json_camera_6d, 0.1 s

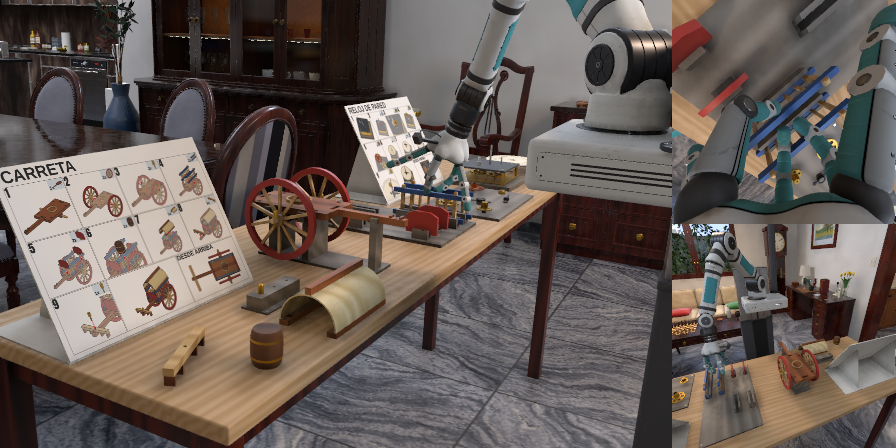R 237 -91 1744, -34 84 42, 50 -22 84, 23, tips 0 -20 147, 111 -36 131, 12 16 146, -11 16 146, -112 -36 129. Base. Camera 1276, 3 -96 -27
{"arm": {"position": [0.237, -0.091, 1.744], "rotation": [-0.794, -0.497, 0.349, 0.503, -0.216, 0.837], "gripper": 0.023, "thumb": [0.000, -0.020, 0.147], "index": [0.111, -0.036, 0.131], "middle": [0.012, 0.016, 0.146], "ring": [-0.011, 0.016, 0.146], "little": [-0.112, -0.036, 0.129]}, "base": [0.000, 0.000, 0.000]}

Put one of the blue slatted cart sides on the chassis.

{"arm": {"position": [0.234, -0.082, 1.747], "rotation": [-0.794, -0.498, 0.349, 0.503, -0.216, 0.837], "gripper": 0.023, "thumb": [0.000, -0.020, 0.147], "index": [0.114, -0.037, 0.128], "middle": [0.012, 0.016, 0.146], "ring": [-0.011, 0.016, 0.146], "little": [-0.112, -0.036, 0.129]}, "base": [0.000, 0.000, 0.000]}
